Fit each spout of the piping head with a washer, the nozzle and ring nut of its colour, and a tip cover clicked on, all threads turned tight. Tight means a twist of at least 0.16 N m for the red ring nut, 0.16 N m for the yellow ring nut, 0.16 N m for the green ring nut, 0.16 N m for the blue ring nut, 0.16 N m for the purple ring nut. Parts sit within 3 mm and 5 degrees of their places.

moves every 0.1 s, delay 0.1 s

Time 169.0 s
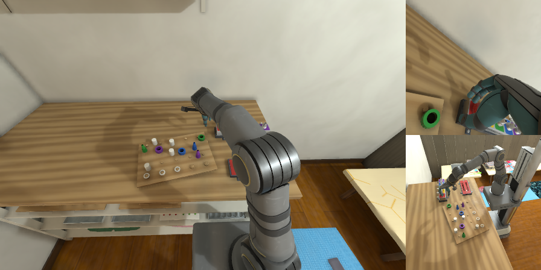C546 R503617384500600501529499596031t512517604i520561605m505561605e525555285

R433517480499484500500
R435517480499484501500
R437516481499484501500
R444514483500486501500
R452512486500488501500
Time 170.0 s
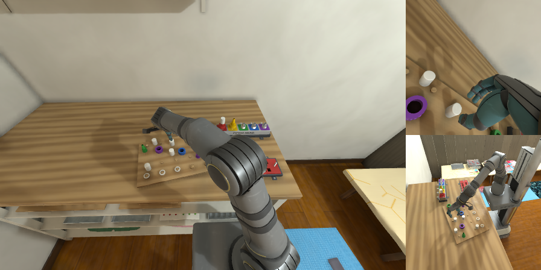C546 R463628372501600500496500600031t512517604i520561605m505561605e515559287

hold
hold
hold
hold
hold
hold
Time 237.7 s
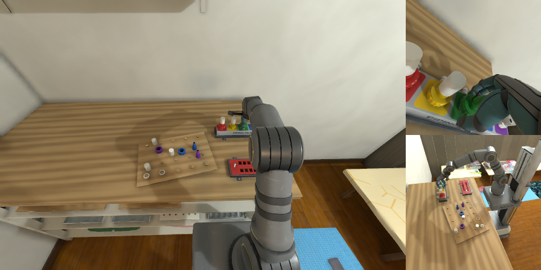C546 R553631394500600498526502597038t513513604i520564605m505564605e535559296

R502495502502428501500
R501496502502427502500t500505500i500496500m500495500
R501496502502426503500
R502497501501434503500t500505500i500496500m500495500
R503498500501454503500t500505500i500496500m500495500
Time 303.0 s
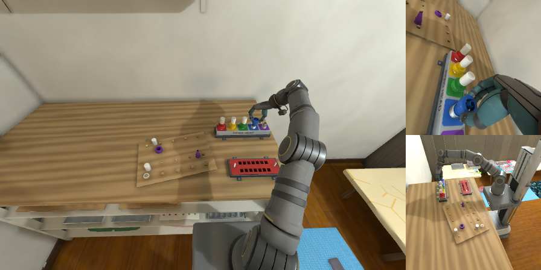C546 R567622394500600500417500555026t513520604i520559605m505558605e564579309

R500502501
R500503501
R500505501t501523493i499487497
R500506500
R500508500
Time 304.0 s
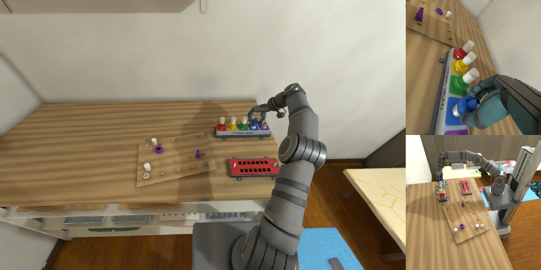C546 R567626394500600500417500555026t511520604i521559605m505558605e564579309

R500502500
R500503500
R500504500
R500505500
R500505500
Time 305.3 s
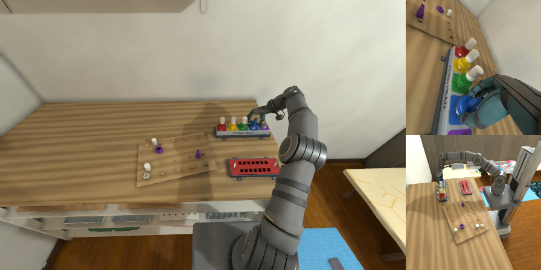C546 R567629395499600500417499555026t512520605i521559605m505558605e565579309

Rt505524492
R500500500500501499500
R499500500500507499500t504522493i498489497m499490497
R499500499500517499500
R499500499500534500500t504521494m500491497
R499500499500550500500i498490497m500492497
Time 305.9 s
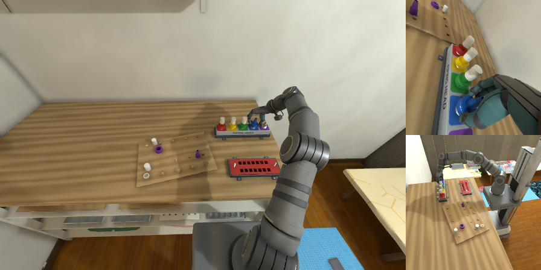C546 R567629394500600500422500562026t513519605i520559605m504557605e564577308

R499500499500562500500t504521494
R499500499500568500500t503520494
R499501499500570500500
R499501499500570500500
R499501499501570500500
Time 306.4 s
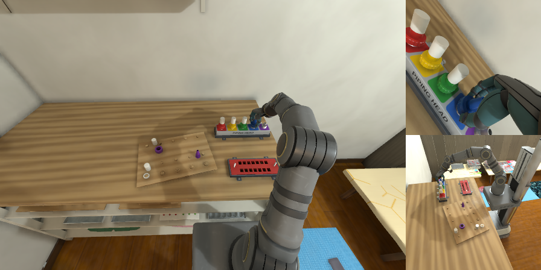C546 R567629394500600498491502600026t512519605i520559605m504558605e552562298

R499500500501570500500
R499500500501571499500
R500499501501571498500
R500499501501572497500
R500499501501571497500
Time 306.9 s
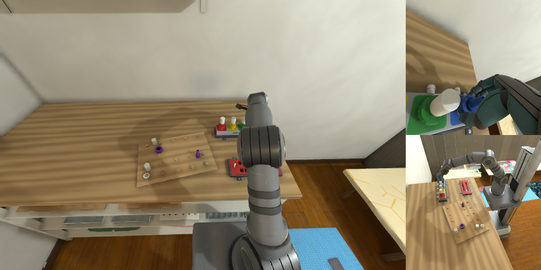C546 R567629394498600499573502568026t513520604i520559605m505558604e531563301

R500499501500569497500
R500499501500566498500t503517496i499492499m500494499
R499499501500550499500t501507499i500497500m500498500
R499499500500529499500t501500500i500501500m500501500
R500499500500498500500t501499500i500502500
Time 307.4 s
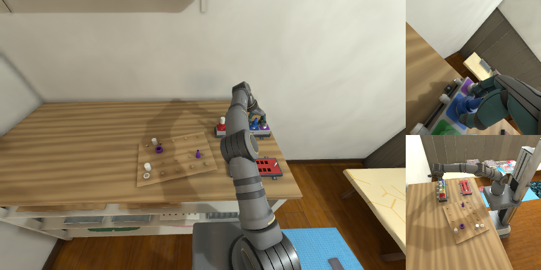C546 R568629394500600500600500492028t511518605i520559605m504558605e526582315

R500499500500470500500t502499500i500502500m500501500
R500500500500448500500t501498500i500503500m500502500
R500500499500435500500t501497500i500504500m500504500
R499501498500429500500i500502499m500504499
R499502498500427500500m500502500
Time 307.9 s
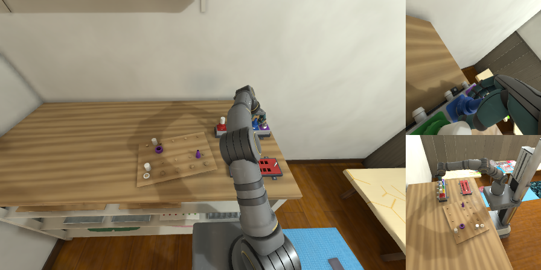C546 R568629394499600500593501537035t513515605i520563605m504562605e524573309

R499501499501427500500t500498500i500499500
R499500500501427500500t500499500i500501501m501501501
R500497500502427500500
R501496501502426500500
R502495501502426500500t500501500
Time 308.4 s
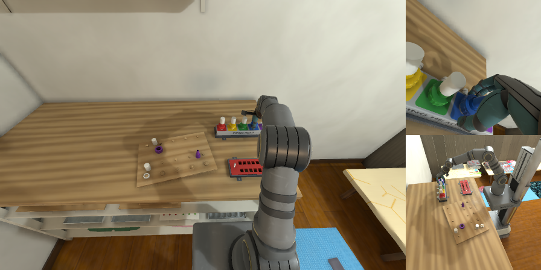C546 R567630394500600497523503597038t513513605i520564605m505564605e540560297

R502495502502426501500i500499500m500499500
R502496502502426503500t500506500i500495500m500495500
R502496502502426503500m500495500
R502498500501439503500t500506500i500494500m500494500
R503499499501460502500t500500499i500494500m500494500
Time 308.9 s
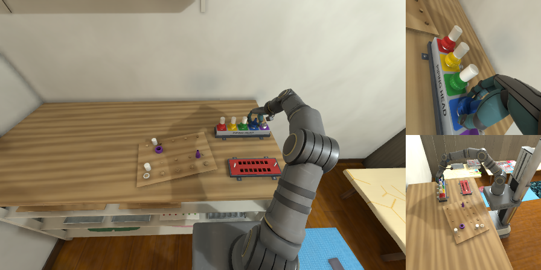C546 R566629395502600499433502574032t513516605i520560605m505560606e561569302

Ri500494500m500494500
Rt499504499i500499499m500499499
Rt500512498i499496498m500496498
Rt500519496i499493497m500493496
Ri499491498
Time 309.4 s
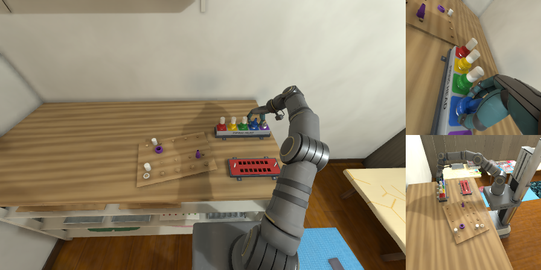C546 R567629394501600500416500555028t514517604i520558605m505558606e565579308

R500500500500514501500t500514497i499492498m500492497
R500500500500534500500e485464477
R500500500500555500500
R500500499500567500500
R501501499500572500500t501516497
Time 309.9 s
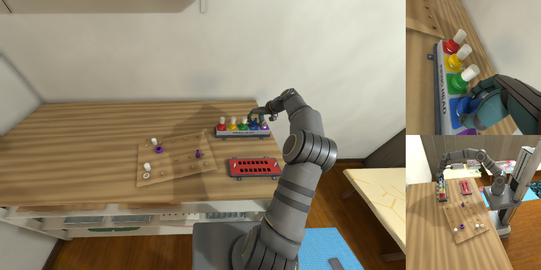C546 R567629395501600500440501580027t513518604i520557605m506558605e562571304

R502501499500574500500t502518496i499492498m499491497
R502501499500574500500t504519496i498491498m499490497
R501501499501574500500t504519495i498490498m499489496
R501501499501574499500t504518495
R501501499501574499500
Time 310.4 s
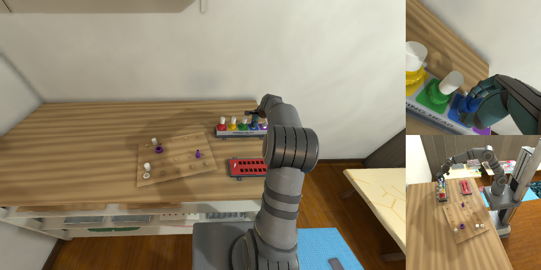C546 R567629394499600498531502595027t513520604i520559605m505559605e543560297

R501500500501574498500
R501500500500575497500
R500500500500573497500t500517496i498488497
R500500500499571497500
R499500499499560498500t500512498i499494499m500494499
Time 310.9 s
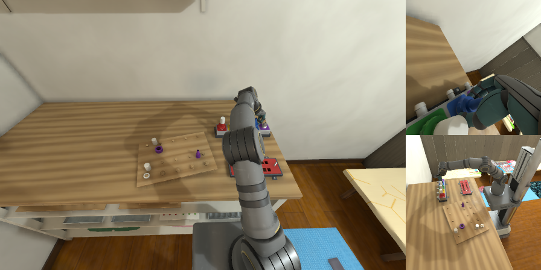C546 R568629394498600500596502529027t515518605i520558605m505558605e525570307

R499501499499540498500t501503500i500499500m500499500
R498501498499514499500t502500500i501502500m500501500
R499501499499483500500t502499500i500503500m500502500
R499500499500458500500i500503500m500502500
R500500499500440500500t500498500i500503500m500503500
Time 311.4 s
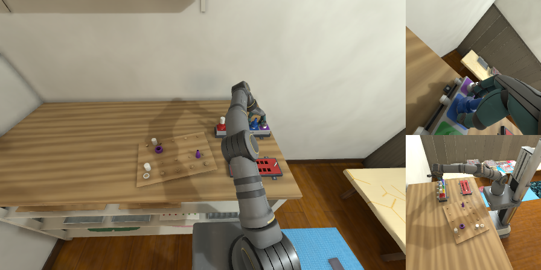C546 R567629394500600500600500496031t515516605i520560606m505560605e527584316

R499501498500431500500t500496500i500504500m500504500
R499502498500428500500i500503500
R499502499500427500500t499499500i500503500
R499500499501427500500t498500500
R500498500501426500500t498501500i500501500
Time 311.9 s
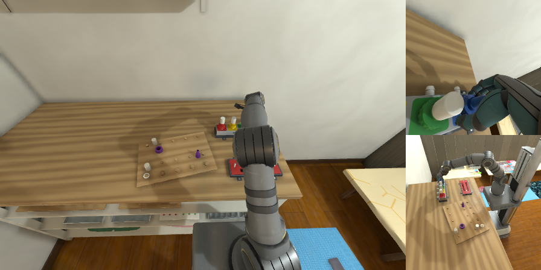C546 R567630394499600498565502576038t515513605i520564606m505564605e529564302

R501496501502426500500
R501495501502426500500
R501495502503426501500
R501495502502426502500t499504500i500496500m500496500
R502496502502426503500t499506500i500494500m500495500
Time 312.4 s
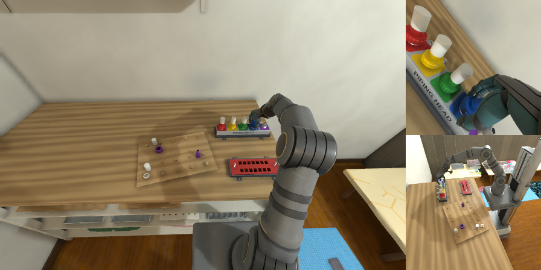C546 R567630394502600498475503597038t514514605i520565606m505564605e552561297

R502497501501431503500i500494500m500495500
R503499500501450503500t500501500i500494500m500495500
R503500499i500494500m500495500
R502500499500487502500t499501499i500494500m500495500
Rt499507499i499497499m500498499
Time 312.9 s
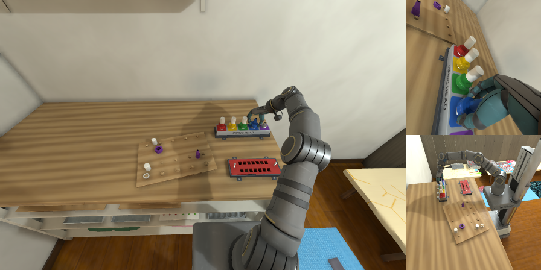C546 R567629394501600500418500557030t514515605i520557606m505558606e565577307

Rt500514497i499494498m500495498
Rt500521495i498491497m500492496
Rt500521494i499489497m500491496
R501500500500505500500t500520495m500490496
R501500500500524500500t500519495
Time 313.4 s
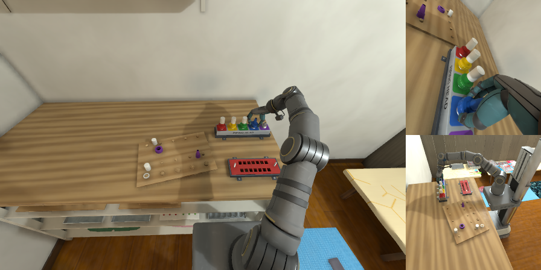C546 R567629394500600500416500555027t514518604i520557606m505558605e565579309

R500500500500545500500e479454471
R500500499500562500500
R501500499500570499500
R502501499500573500500
R502500499500571500500
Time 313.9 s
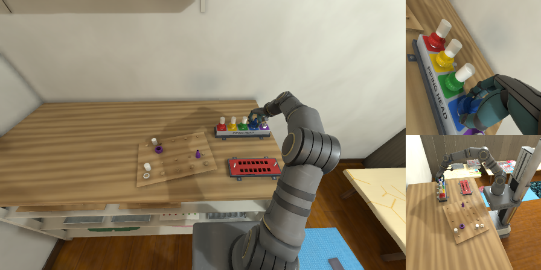C546 R567629395500600499464501593026t512518604i521556605m506558605e558565300

R502500499501558500500t504519495
R501500499501544500500
R501500499501533499500
R501500499500528499500
R500500499500526499500
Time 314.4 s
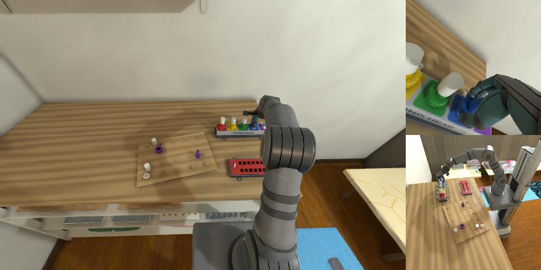C546 R567629394499600500531500595026t513518604i521557606m506558605e542559296

R500500499499528500500
R500501499499540500500
R500500500499554500500
R500500500499566499500t504519495
R500499500499571498500
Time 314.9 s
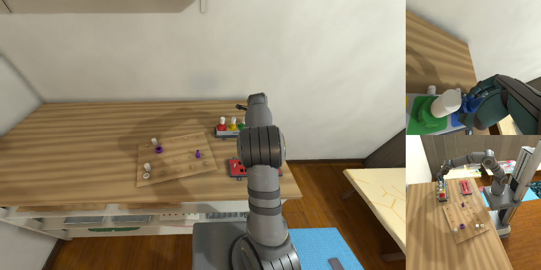C546 R567629394498600500572502569027t513518604i521557606m506558605e531562300

R500499500499571497500
R499499500499567498500t502517496i498491497m499492497
R498500500500551498500t501507499i499496499m500497499
R498500499500529499500t501500500i500501500m500501500
R498500499499498499500t501499500i500502500m501501500
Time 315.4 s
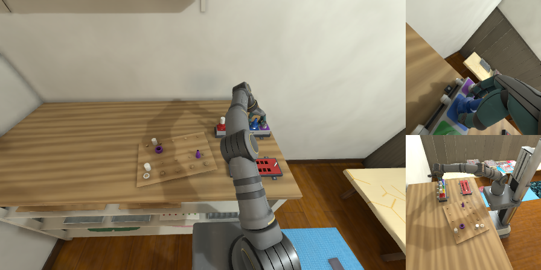C546 R568629394500600501600500491028t514517605i521557605m505558605e526582315

R499500499499469500500t501498500i500502500m500502500
R499500499499447500500t500498500i500502500m500502500
R499500499500435500500t500496500i500505500m500504500
R499501498500429500500t499496500i500506500m500504500
R499502499500427500500t499499500
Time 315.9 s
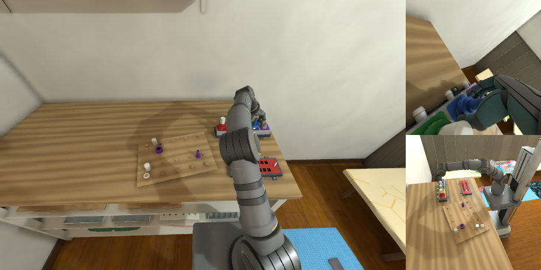C546 R568629394499600500593501537035t514514605i521562606m506562605e524573309

R499501499500426500500i499502500
R499500500501427500500t499501500
R500497500502427500500
R501496501502427500500
R502495502502426501500
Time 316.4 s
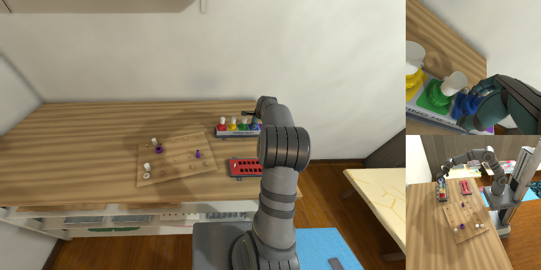C546 R567630394500600497523503597039t513513605i520565606m506565605e540560297

R502495502502426502500t499501500i500499500m500499500
R502496502502426503500t499506500i500494500m500495500
R502496501502426503500
R503498500502439503500t500506500i500494500m500495500
R503499499501460502500t500500499i500494500m500495500
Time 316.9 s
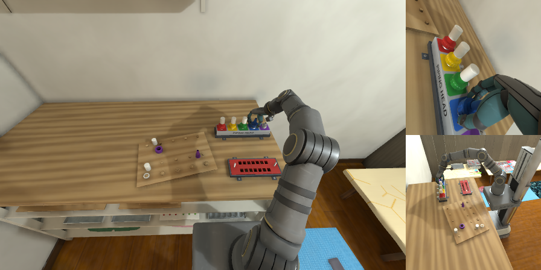C546 R566629394502600499433502574032t513515605i520560606m506560605e561569302

Ri500494500m500495500
Ri500498500m500497500
Rt500510499i499496499m500497499
Rt500518497i499493498m500494498
Rt501523495i499490497m499492496
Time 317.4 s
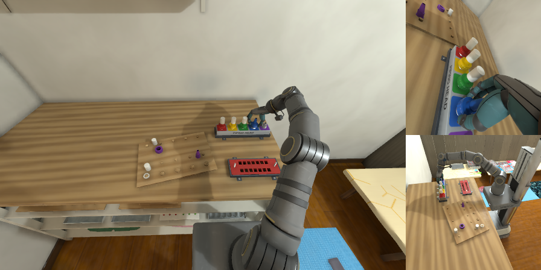C546 R567629394500600500416500555029t514516604i520557606m506558606e565579308

R501500500500513501500t501520495i499489497m499491496
R500500500500534500500t501520495i498488496m499490496
R500500500500555500500
R501500500500567500500
R501501499500572500500
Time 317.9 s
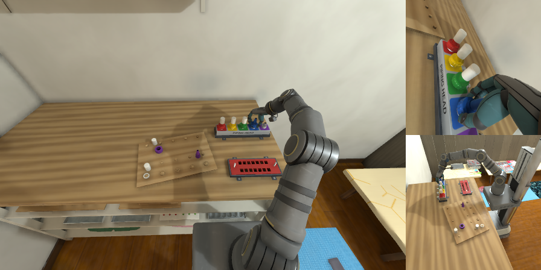C546 R567629394500600499440501580027t513518605i520556605m505557605e563571304

R502501499500574500500
R501501499500574500500
R501501499501574500500
R501501499501574499500e431507512
R501500500501574498500
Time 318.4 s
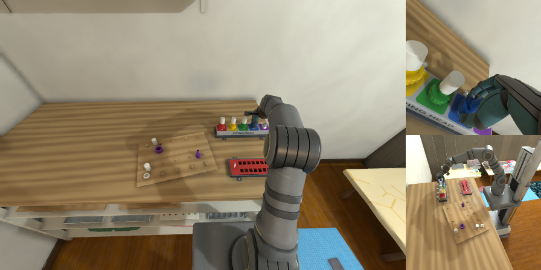C546 R567629394498600498540502592027t512519604i520557605m505559605e539560298

R501499500501574497500
R500499500500575497500
R500499500500573497500
R500499500500570497500
R499500499500560498500t501512497i499493498m500494498
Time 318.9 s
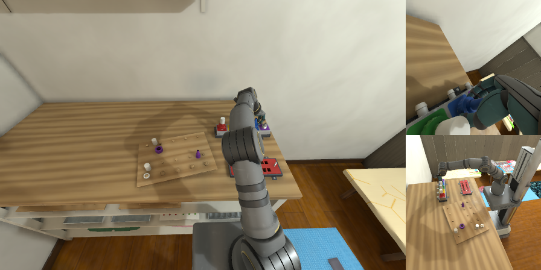C546 R568629394498600500596502528027t513518605i520557605m505558605e525571307

R499500499500540498500t501502500i500499500m500499500
R499500499499514499500t501499500i500501500m500501500
R499500499499483500500t501499500i500502500m500501500
R499500499499458500500t501498500i500502500m500502500
R499500499500440500500t501498500i500503500m500502500
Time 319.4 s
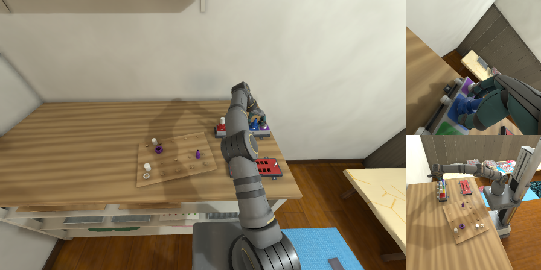C546 R567629394500600500600500496031t513516605i520559606m505560606e526584316

R499501499500431500500t500496500i500506500m500505500
R499501499500428500500i500505500
R499501499500427500500t499499500m501503500
R499500499501427500500
R500499500501426500500
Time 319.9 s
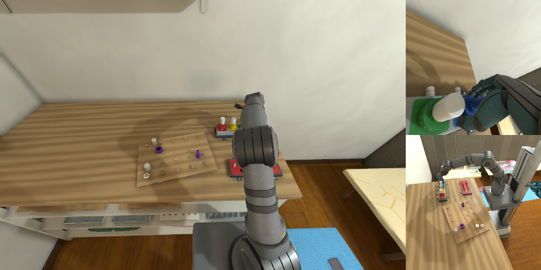C546 R567630394499600498565502576039t513513605i520565606m505565606e529564302

R501497500502426500500t500501500
R501495501502426500500
R501494502503426501500
R501495502502426502500t500504500i500496500m500496500
R502496502502426503500t500505500i500494500m500494500
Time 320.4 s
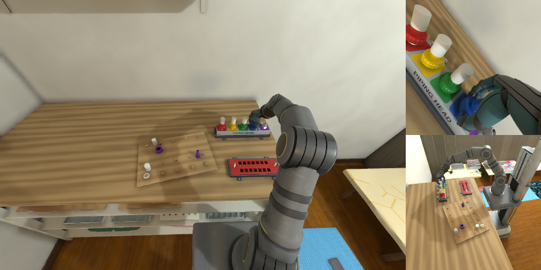C546 R566630394502600498475503597038t513514605i520565606m506565606e552561297

R503497501501431503500t500505500
R503499500501450503500t499500500i500494500m500494500
R504500499500471502500i500494500m500494500
Ri500494500m500494500
Rt500503499i500498499m500498499
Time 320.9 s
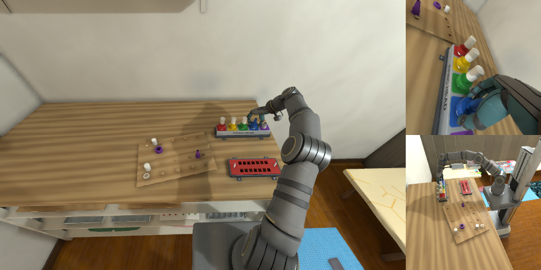C546 R567629394501600500418500557030t513515605i520557606m506558606e565577307

Rt501511498i499495498m500495497
Rt501518496i499492497m499492496
R501500499500505501500t502520495i499490497m499489496
R501500499500524500500
R500500500500545500500i498490497
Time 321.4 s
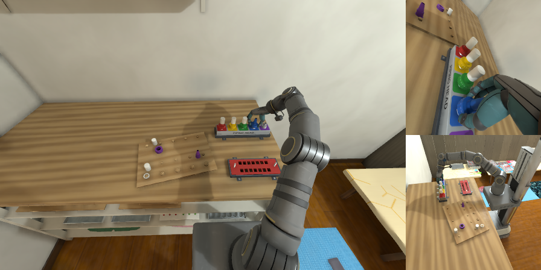C546 R567629394500600500418500557027t513518604i521557605m505557605e565579308

R500500499499562500500
R501500499500570500500
R501501498500573500500
R501501498500574500500
R501501498501574500500
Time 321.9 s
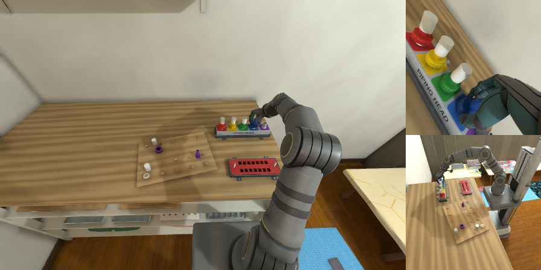C546 R567630394501600498483502599026t512518604i520557605m504557605e555563298

R500501499501574500500
R500500499501574499500e431514516
R500499500501575499500
R500499500501575498500
R499499500501575497500
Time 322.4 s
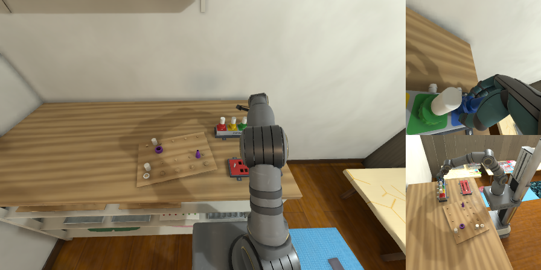C546 R567630394498600499571503570026t513518604i520557605m504558605e532562300

R499499500500572497500
R499499501500568497500t501515497i499490498m500491497
R498499500499551498500t501507499i499496499m500496499
R498500500499529499500t501500500i500501500m500501500
R498500499500498500500t502499500i500502500
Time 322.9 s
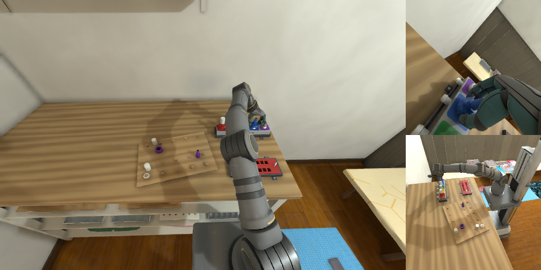C546 R568629394500600500600500491028t512517604i520557605m504558606e526582315

R499500499500470500500t502499500i500502500m500501500
R499499499500448500500t501498500i500502500m500502500
R499500499500435500500t500496500i500505500m500504500
R499501499500429500500i500505500m501505499
R499502499500427500500t499498500
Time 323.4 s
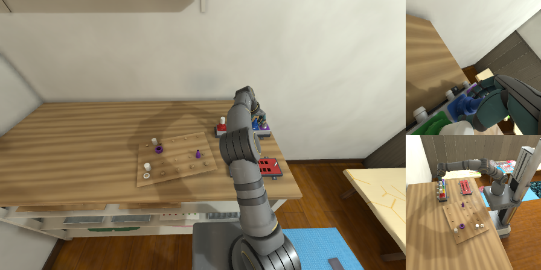C546 R568629394499600499589501545037t513513604i520563605m504563606e525569306

R499501499500426500500t499500500
R499500499501426500500
R500497500502426500500t500501500
R501495501503427500500
R502494502503427501500
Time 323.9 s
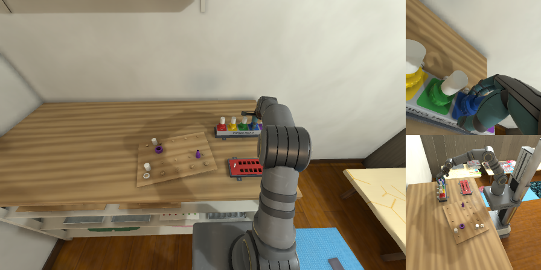C546 R567631394500600497523503597039t513513604i520564605m505565605e540560297

R502495502502426502500t500501500i500499500
R502496502502426502500t500505500i500495500m500495500
R502497501502426503500
R503498500501439503500t500505500i500495500
R503499499501460502500t499500500i500494500m500495500
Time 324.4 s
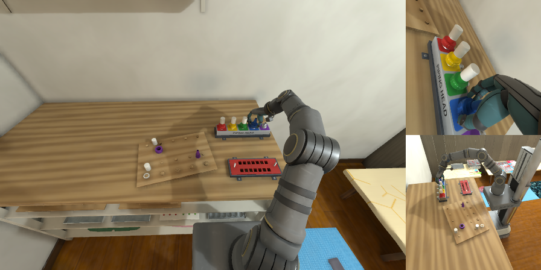C546 R566629394502600499433502574033t514515605i520560605m505561605e561569302

Ri500494500m500495500
Ri500497500
Rt500506499i499497499m500499499
Rt501513497i499495498m500496498
Rt502520495i498491497m500493497
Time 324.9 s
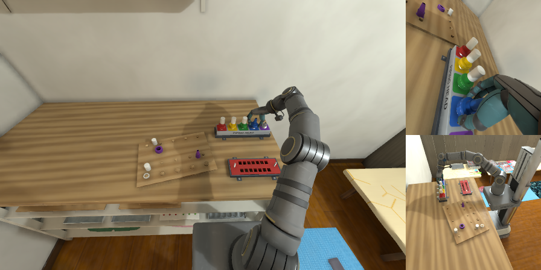C546 R567629394500600500416500555029t513516605i520557606m505558605e565579308

R501500500499505500500t501517497
R501500500500513500500t500512498i499492498m500494498
R501500500500528500500
R501500499500544500500
R501500499500558500500t501513497
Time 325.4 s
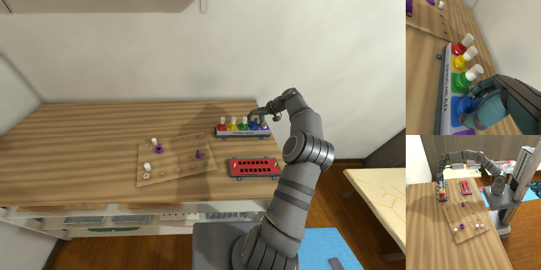C546 R567630394500600500431500572027t513518604i521557605m505558605e564572304

R501501499500566500500
R501501499500569500500t502514497i498492498m500493498
R501501499500570500500t503516496i498491497m500492497
R501501499500570500500t503517495i498490497m500491497
R501501499501570500500t503517496i498489497
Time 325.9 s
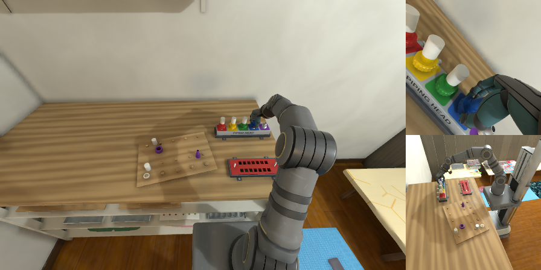C546 R567630394500600498503502600027t512519604i521557605m505559605e551561297

R501500499501570499500
R500500499501570498500
R500499499500571498500
R500499500500571497500
R500499500499570497500
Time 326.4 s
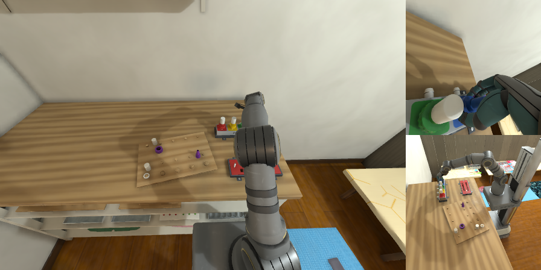C546 R567630394498600500581502559027t514519604i521558605m506559604e530564302

R500499500499568498500
R499500499499557498500t501510498i499494499m500495499
R498500499500537499500t500501500i500501500m500499500
R498500499500510499500t501500500i500502500m500501500
R499500499500479500500t501499500i500502500m500502500
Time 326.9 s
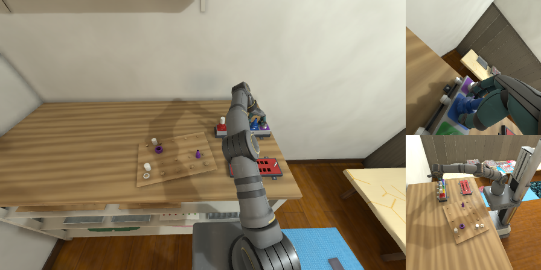C546 R568630394500600500599500488029t513517605i521558605m506559605e527583316

R499500500500455500500t501498500i500502500m500502500
R500500499500439500500t501497500i500503500m500502500
R499501499500431500500t500496500i500504500m500503500
R499501498500428500500t500498500
R499501499500427501500i500503500
